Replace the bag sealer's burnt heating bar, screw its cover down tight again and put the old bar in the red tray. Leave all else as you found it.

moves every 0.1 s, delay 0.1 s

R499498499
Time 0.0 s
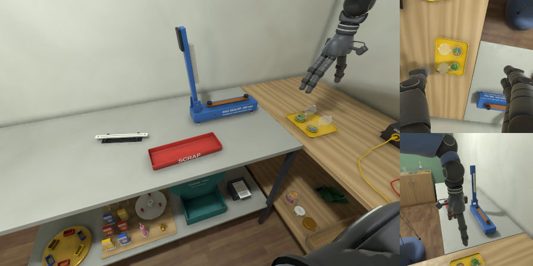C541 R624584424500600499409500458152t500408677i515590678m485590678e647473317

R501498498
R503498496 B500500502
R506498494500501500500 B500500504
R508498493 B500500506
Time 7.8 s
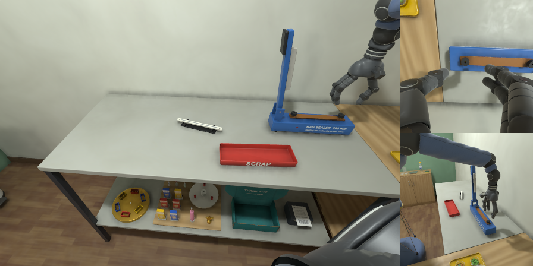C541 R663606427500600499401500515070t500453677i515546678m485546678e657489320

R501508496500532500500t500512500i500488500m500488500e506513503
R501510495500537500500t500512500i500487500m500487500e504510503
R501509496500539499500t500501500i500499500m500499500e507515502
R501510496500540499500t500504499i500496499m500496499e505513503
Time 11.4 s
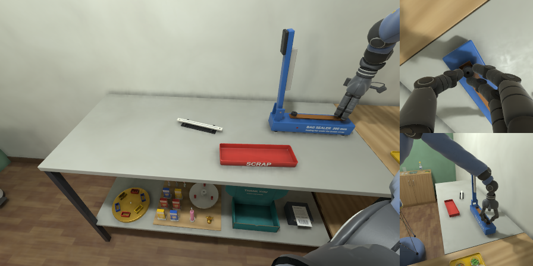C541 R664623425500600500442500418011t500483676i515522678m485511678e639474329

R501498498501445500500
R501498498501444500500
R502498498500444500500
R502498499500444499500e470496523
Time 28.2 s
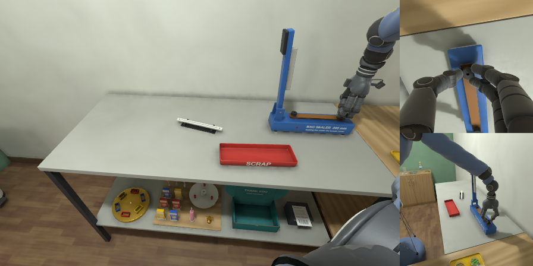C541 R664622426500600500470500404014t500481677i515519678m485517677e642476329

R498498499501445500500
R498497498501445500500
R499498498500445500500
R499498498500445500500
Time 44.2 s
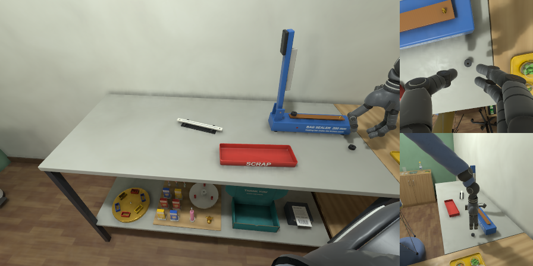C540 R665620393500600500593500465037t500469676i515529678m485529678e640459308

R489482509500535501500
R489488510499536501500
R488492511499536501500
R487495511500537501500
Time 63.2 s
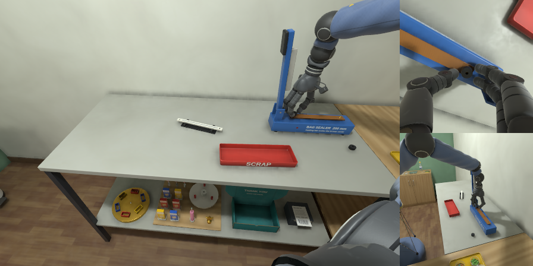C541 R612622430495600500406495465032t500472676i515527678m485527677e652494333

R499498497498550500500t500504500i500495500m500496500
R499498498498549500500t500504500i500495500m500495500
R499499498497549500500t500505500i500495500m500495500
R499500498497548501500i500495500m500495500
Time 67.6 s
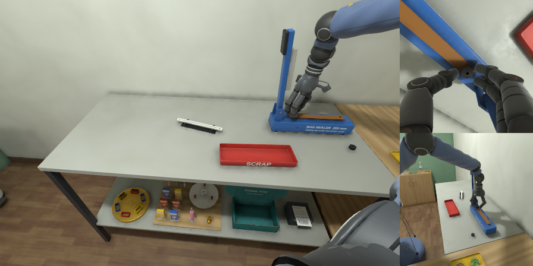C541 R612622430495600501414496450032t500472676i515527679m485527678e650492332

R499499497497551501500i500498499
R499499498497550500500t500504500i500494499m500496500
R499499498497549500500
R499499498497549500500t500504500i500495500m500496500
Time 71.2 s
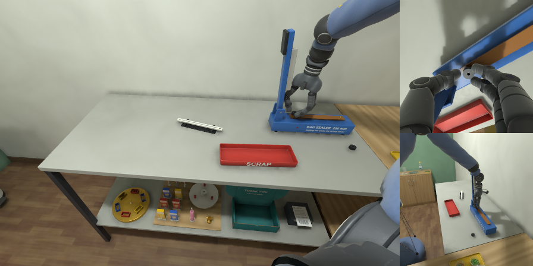C541 R611622430495600500569503427022t500476676i515521678m485521677e630471336

R501499498497552500500i500506500
R501498499497552500500i500501500
R500498499497551500500
R500498499497551500500i500498500
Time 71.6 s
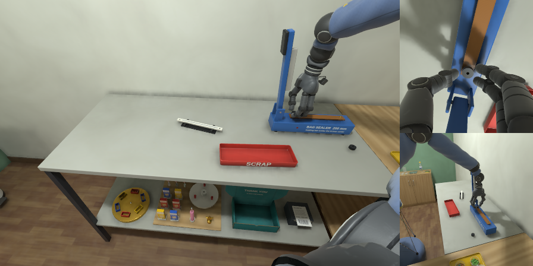C541 R611622430495600501499500400032t500472677i515528678m485526678e641480334

R501499498497551500500e515522501
R501499497497551500500
R500498498497551500500
R500498498497551501500
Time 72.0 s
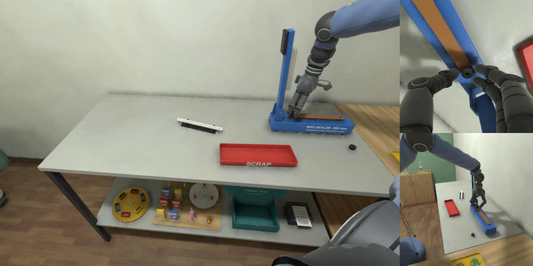C541 R612622430495600500430497428032t500472677i515527678m485526678e648488333

R500499497497551500500
R500499497497551500500
R499498498497551500500t500506500i500496500m500495500
R499499498497550500500
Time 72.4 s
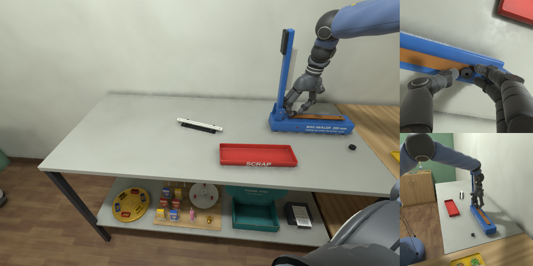C541 R612622430495600500400495497032t500472677i515526678m485526678e654498332

R499499498498549500500i500496500m500495500
R499499498498549500500t500506500i500496500m500495500
R499499497497545501500t500500499i500496500m500495500
R499499498498529500500t500499500i500496501m500495500
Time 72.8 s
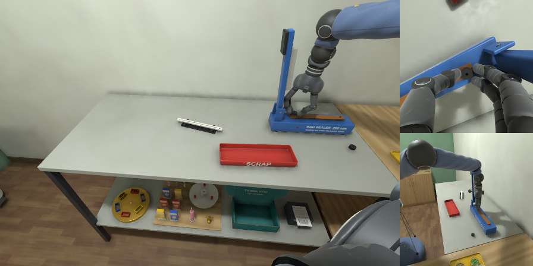C541 R612622429495600501424496565021t500478677i515522678m485521678e658506332

Ri500496501m500495500
Ri500495500m500499500
Ri500494500m500501500
R500498498501496500500i500494500
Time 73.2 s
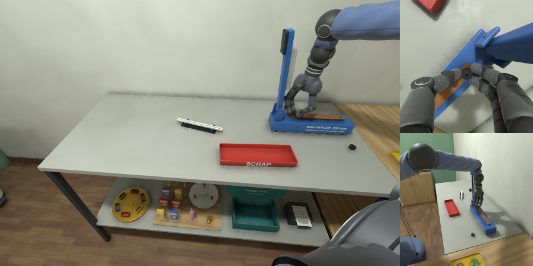C541 R612622429495600500443497582018t500477677i515517679m485517679e659508332

R500498499501480500500t500503499i500498499m500497499
R500498499502462500500t500506498i500496498m500494498
R500498499503453500500t500506498
R500498499503451500500t500507498i500495498m500495499e490483503
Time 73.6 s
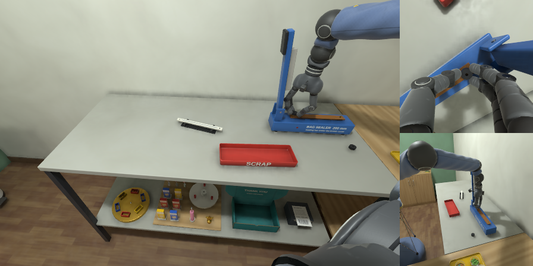C541 R612622429495600500422496563015t500478676i515515679m485516678e658505332

R500498500503450499500t500507497i500494497m500494498
R500497500503449499500t500508497i500493497
R500498500503449500500t500509497i500492497m500493498
R500497501503449500500m500493497
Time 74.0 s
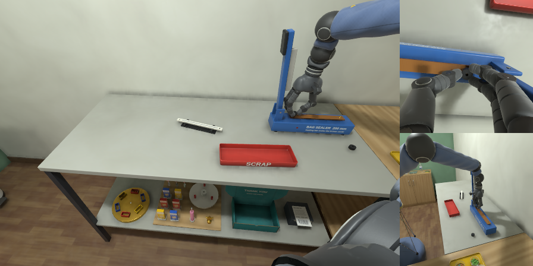C541 R612622430495600500400495493013t500479676i515515678m485515678e654497332

R499497501503449500500t500509497
R498498501503449499500m500492497
R498497501504449499500
R498497500504448500500
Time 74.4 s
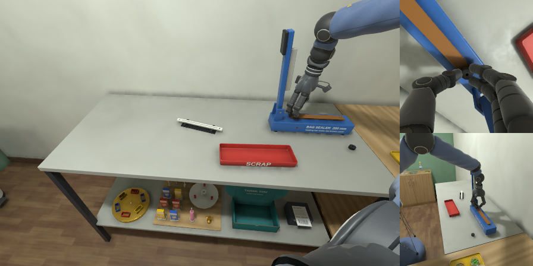C541 R612622430495600500433496426012t500480676i515515678m485515678e647488334

R498497500503448500500
R497497500503449500500
R497497500503449500500e478481506
R497497500504449500500
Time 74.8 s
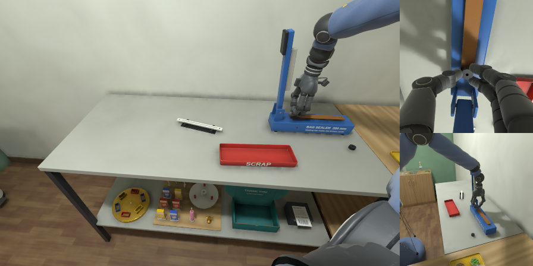C541 R612622430495600500503500400012t500480676i515515678m485516678e639480335

R497497499504448500500
R497497499503450500500t500507497i500493497m500493497
R497497499502464500500t500503499i500497499m500497499
R497497499502483501500t500499500i500501500m500501500
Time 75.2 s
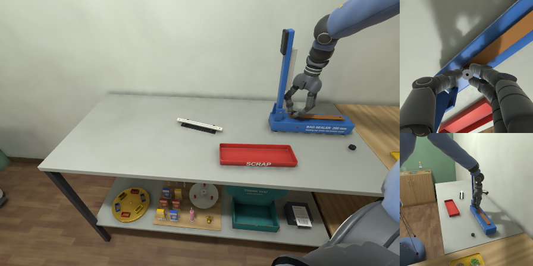C541 R611622430495600500571503430013t500480676i515515678m485516678e629470337

R498497499501496501500t500498500i500501500m500501500
R499497499500503500500t500496500i500502500m500502500
R499497500499520500500t500495500i500503499m500503499
R499498500499539501500t500493500i500509499m500509499
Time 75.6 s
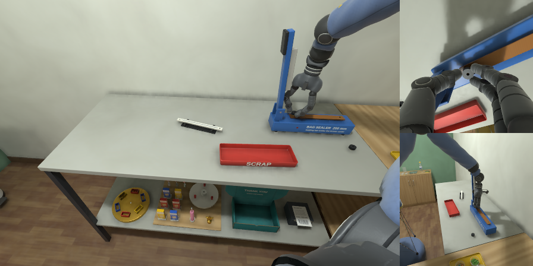C541 R611622430495600500580504440018t500478676i515519679m485519678e628469337

R500498499498550501500t500496500i500509499m500509499
R501498498497552501500t500497500i500509500m500507500
R500498499497551500500i500503500m500502500
R500499499497551500500i500499500
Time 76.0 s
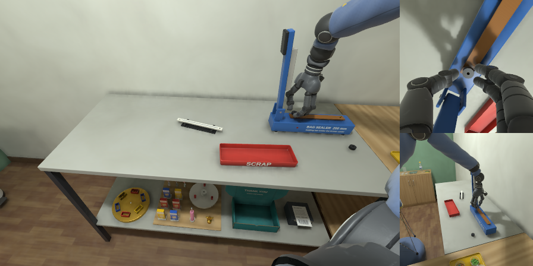C541 R611621430494600500526502403032t500473676i515528678m485528678e637477334

R500499498497551500500m500499500
R501499498497552500500
R501498498497551500500
R500498498497551500500e513521502
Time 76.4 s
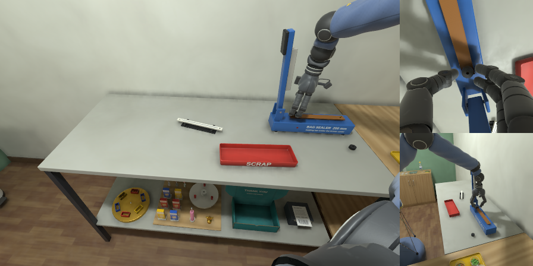C541 R612622430494600500452498413033t500472676i515527678m485527678e646486333

R500498498497551500500
R500498497497551500500
R500498497497551500500
R500499497497551500500t500502500i500499500m500499500
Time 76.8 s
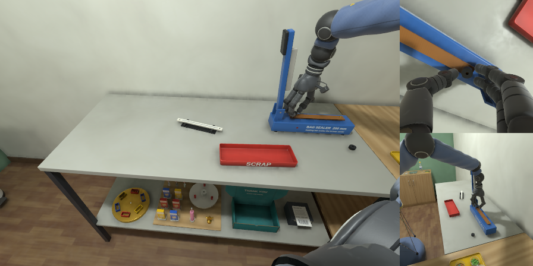C541 R612622430495600501405495470032t500472676i515527678m485527678e653495332

R500499498497551500500t500504500i500496500m500496500
R499499498497550501500
R499499498498549501500t500504501i500496501m500496501
R499499497498548500500t500504501i500496501m500496501
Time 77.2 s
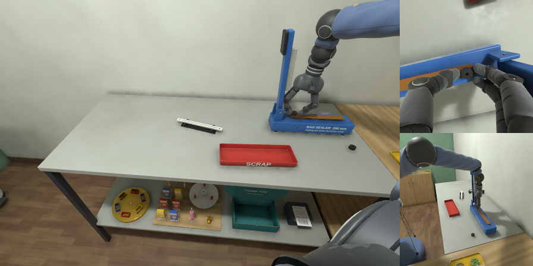C541 R612622429494600500411495544026t500475676i515524678m485524678e657503332

R498499498498536500500t500504500i500496500m500496500
R499499498499516500500t500506500i500494500m500494500
R499498499t500501500i500494500m500494500
R499498499500500500500i500495500m500495500
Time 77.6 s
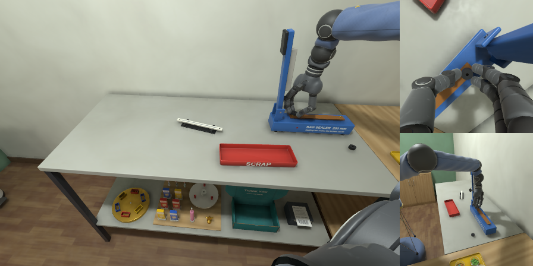C541 R612622429495600501443496582018t500479677i515520678m485520678e660509331

Rt500504498i500498499m500498499
Rt500509497i500496498m500497498
Rt500513495i500494497m500494497
R499498498500495500500t500513495i500493497m500493497
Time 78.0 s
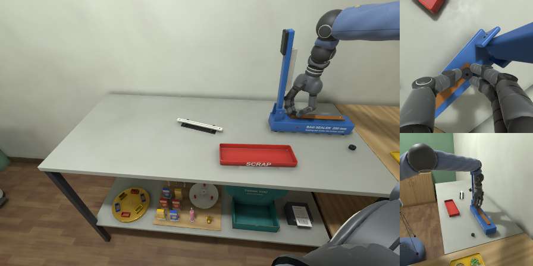C541 R612622429495600500443497582016t500479677i515517678m485518678e660508332

R499498499501478500500i500493497
R499498500503460500500
R499497500503452500500m500493498
R500497500503451499500t500511496
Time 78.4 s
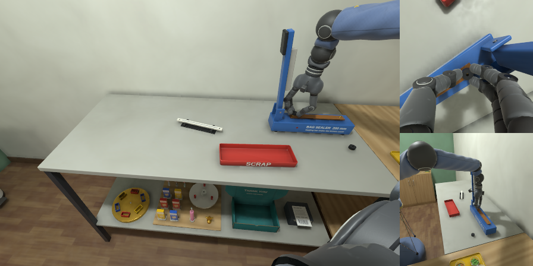C541 R612622429495600500421495561013t500481676i515516677m485517677e658506332

R499497501503450499500
R499497501503449500500e487481504
R498498501503448500500
R498497501504448500500
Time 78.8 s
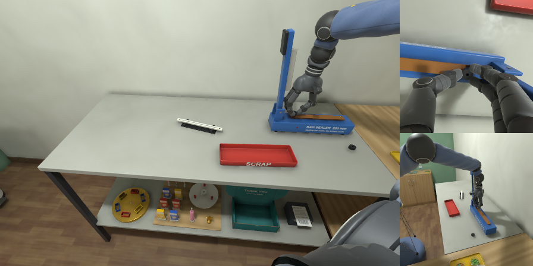C541 R612622430495600500400495492013t500481676i515516677m485517678e654497332

R498497500503448500500
R498498500503448500500
R497497500503448500500
R497497500504448500500
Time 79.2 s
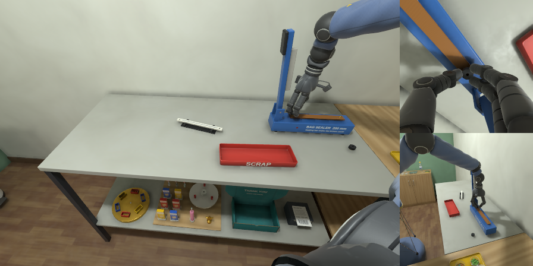C541 R612622430495600500434496425013t500481676i515516677m485517678e647488334

R497498500504448500500
R497497499503448500500
R497497499503448500500
R497498499503448500500e477482507
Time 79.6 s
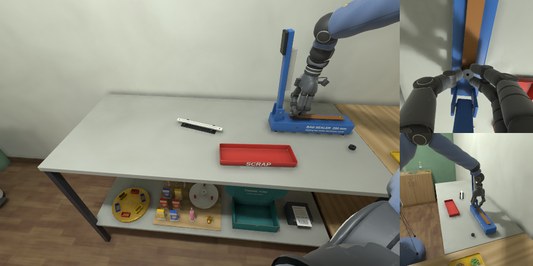C541 R612622430495600500496500400013t500481676i515517677m485517678e639480335

R497497498504448500500
R497497498503451500500t500508497i500494498m500494497
R498497498502466500500t500503499i500498499m500497499
R499497499501484500500t500499500i500500499m500501500
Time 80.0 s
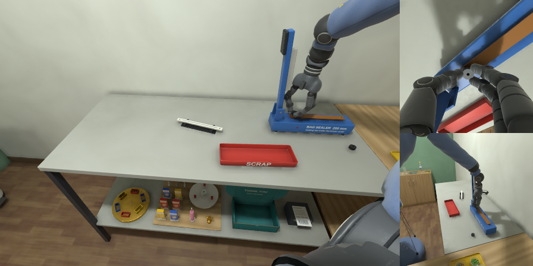C541 R611622430495600500572503431013t500482676i515518677m485517678e630471337

R499497499501496501500t500498500i500501500m500502500
R500497499501505501500t500496500i500502500m500503500
R500498499499522500500t500495500i500503500m500504500
R500498499498540500500t500493500i500507500m500508500
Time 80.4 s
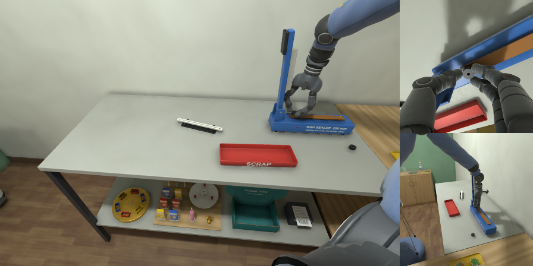C541 R611621430495600500579505439017t500480676i515520678m485520678e629470336

R500498499497549500500t500494500i500508500m500506500
R501499499497551501500i500507500
R501498499498552500500i500502500
R501498499497552500500i500499500
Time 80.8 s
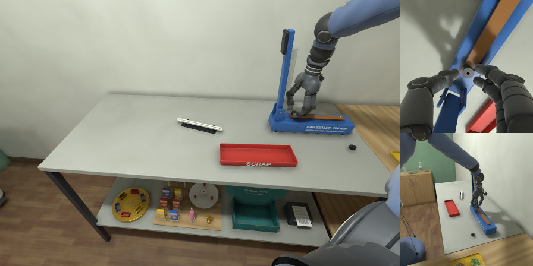C541 R611621430494600500525501403032t500473676i515528678m485527678e638477334

R500498498497551500500
R500499498497551500500
R500499498497551500500
R500498498497551500500e513521502
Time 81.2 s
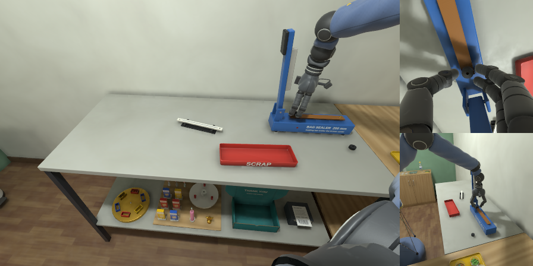C541 R612621430495600500450498413032t500472676i515527678m485527678e647486333

R500498498497551500500
R500498498497551500500
R500499498497551501500
R500498497498551501500t500503501i500498501m500496500
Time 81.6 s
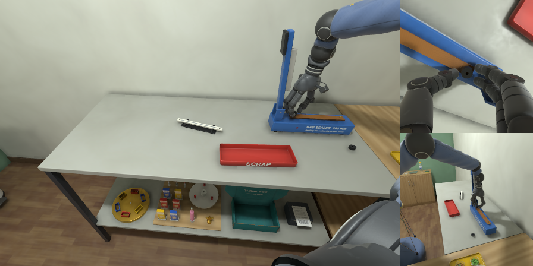C541 R612622430495600500404495473032t500472676i515527678m485527678e653495332

R500499497497550500500t500504501i500496501m500494500
R499499497497549500500t500505500i500496500
R498499498497549500500t500506500i500494500m500494500
R498500497497548500500t500506500i500494500m500494500
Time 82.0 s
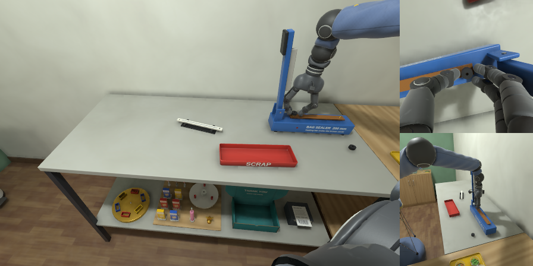C541 R612622430495600501411495545025t500476677i515524678m485522678e658504332

R499499498498534500500t500506500i500495500m500494500
R499498499500515500500t500500499i500494500m500494500
R499498499i500494500m500499499
R499498499500500500500t500506498i500498499m500496498
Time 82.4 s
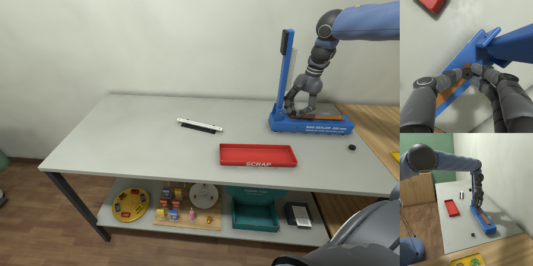C541 R612622429495600501443497582017t500479678i515519679m485518679e660509332

Rt500512497i500496498m500494498
R500498498500499500500t500513496m500493497
R500498499501485500500i500495498
R499498499502465500500t500512496i500494497m500492497
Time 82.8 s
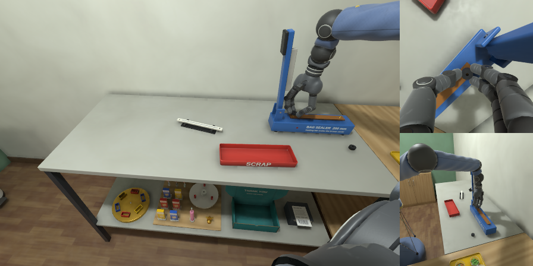C541 R612622429495600500443497582015t500480677i515517678m485517678e660509332

R499498500503454500500i500493497m500492497
R499498500503451500500t500512495m500491497
R499497500503450499500
R499498500503450499500
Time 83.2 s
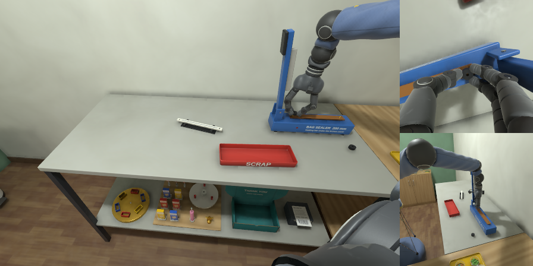C541 R612622429494600500410495544013t500481677i515516677m485517678e657503332

R499497500503450500500t500512496e486481504
R498497500503449500500
R498497500503448500500
R498497500503448500500
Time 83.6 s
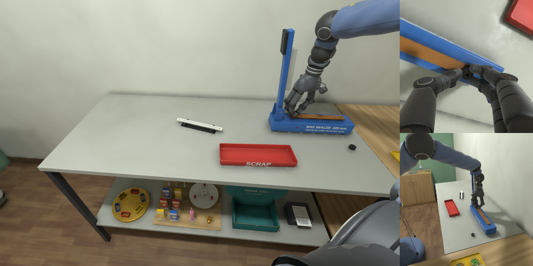C541 R612622430495600500408495462013t500481677i515516677m485517678e651494332

R497497500503448500500
R497497500503448500500
R497497499504448500500
R497497499504448500500
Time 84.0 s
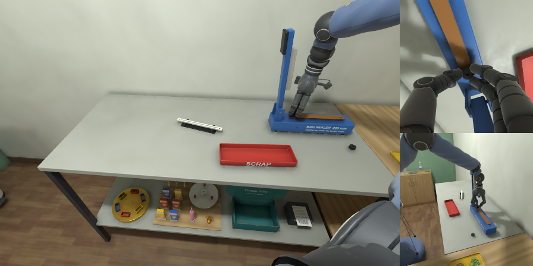C541 R612622430495600500460498408013t500481677i515516677m485517678e644485334

R497496499503448500500
R497496499503448500500
R497495498503448500500
R498495498503448500500
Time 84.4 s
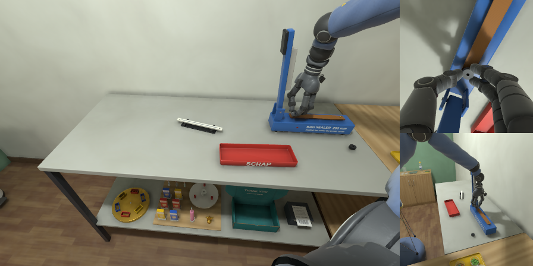C541 R611621430495600500536502407013t500482677i515517677m485517678e636476335

R498496498503457500500
R498498498502478500500
R500499498
hold
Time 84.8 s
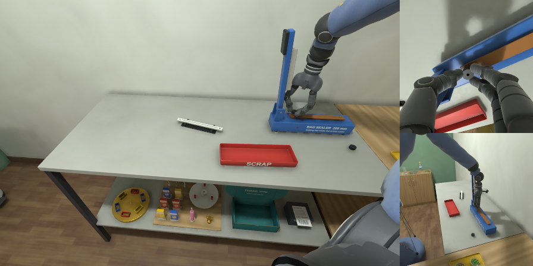C541 R611620430495600500581504442013t500482677i515517677m485517678e629469336

R500498499500500500500
hold
hold
R499494498
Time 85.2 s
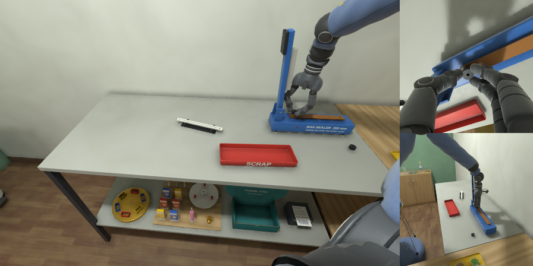C541 R611621430495600500582504442013t500482677i515517677m485517678e629469336

R500490497
R501491493
R502495489
R502497488
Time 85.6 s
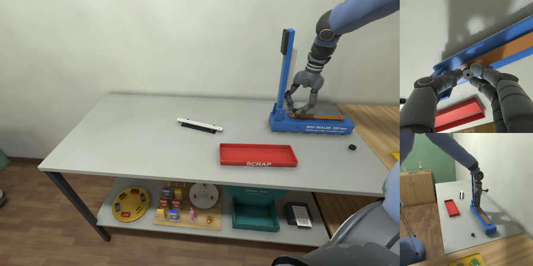C541 R611618429495600500581504442013t500482677i515517677m485517678e629468334

R502498489
R500498492
hold
hold
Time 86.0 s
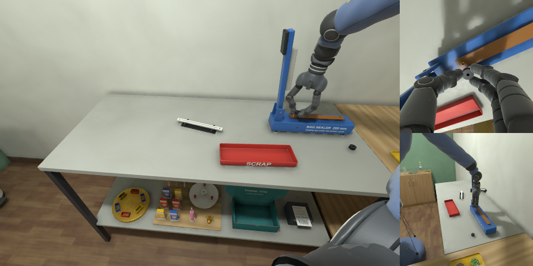C541 R612618425495600501581504442013t500482677i515517677m485517678e631467331

Rm500489496
R501497498
R506492493
R513487487
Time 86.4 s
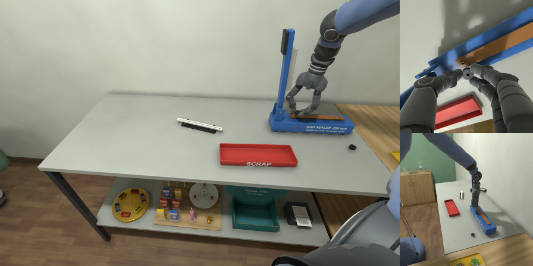C541 R612618425495600500581504442012t500482677i515517677m485517678e631467331

R522485479e508493482
R529487473e511492477
R535491468e515495475
R538496466e516497474
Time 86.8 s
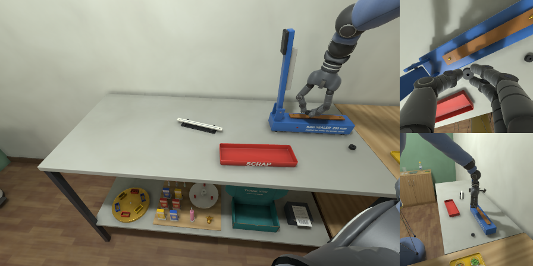C541 R621613417495600501581505442012t500482677i515517677m485517678e635462321

R538499465e514497475
R537500466e512498477
R534505469e512502483
R529514473e513507491
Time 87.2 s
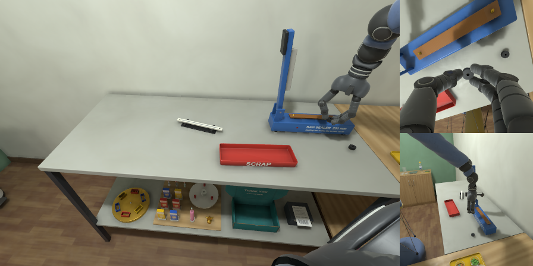C540 R637613403495600501581505442012t500482677i515517677m485517678e641460308

R520526481e514515503
R512536488e514522512
R505541494e514527518
R501539498e514528520
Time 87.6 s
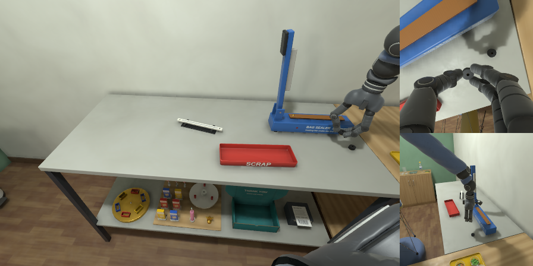C540 R647624395495600500581505442012t500482677i515517677m485517678e646465307

R499530499e511523517
R499521498
R499514498
R499509499t500508497i500495499m500492497
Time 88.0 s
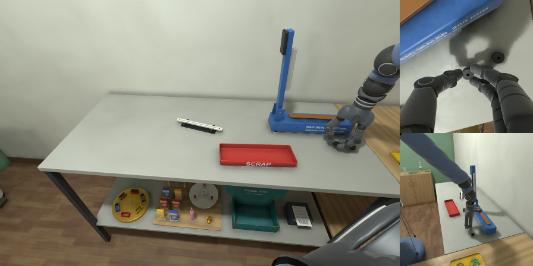C541 R647638394495600500581504442012t500482677i515517677m485517678e650473312

R500504499500503500500t500503499i500498500m500497499
R500500499500505500500t500499500i500501500m500501500
Rt500498500i500502500m500502500
Rt500497500i500504500m500503500
